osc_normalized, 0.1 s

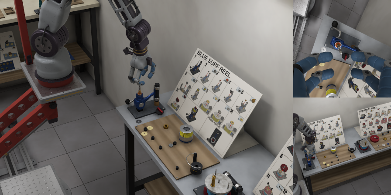R 561 -245 172, 13 9 -99, 89 42 15, 32, tips 19 -24 132, 18 24 132, -18 24 132, -18 -24 132. Base. Camera -119 -1538 1105, 39 72 -58, 88 -47 1

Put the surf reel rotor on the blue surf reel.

[0.000, 0.000, 0.000, 0.000, 0.000, 0.000, -0.43, 0.000, -0.094, 0.024, 0.000, 0.111, 0.024, 0.000, 0.107, 0.024, 0.000, -0.107, 0.024, 0.000, 0.000, 0.000]
